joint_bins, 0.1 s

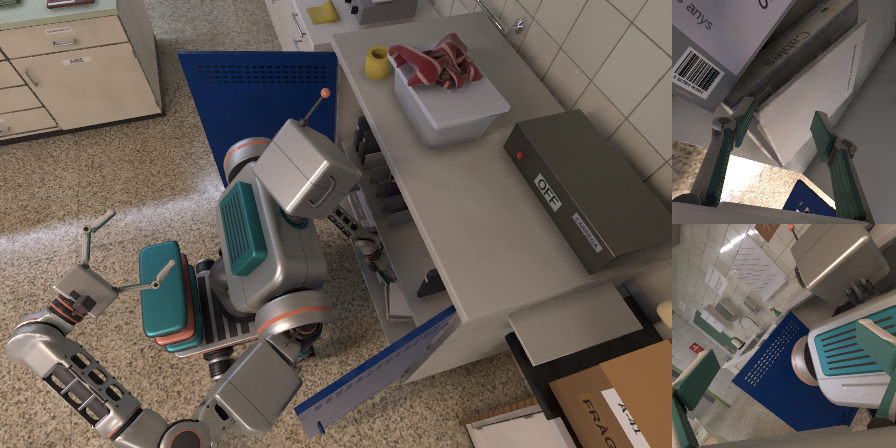R joints 109 142 78 89 -48 101 -113, -90 -84 1036, 77 63 4, 55 -64 -54, 144. L joints 70 16 -73 65 -143 24 76, 663 -7 98, 40 -57 -72, 41 -60 69, 66. Torso joints 54. Camera 158 -598 1792, 17 49 -86, 96 -29 3

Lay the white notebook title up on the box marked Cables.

128 128 128 128 128 128 128 255 124 140 129 142 131 128 127 107 128
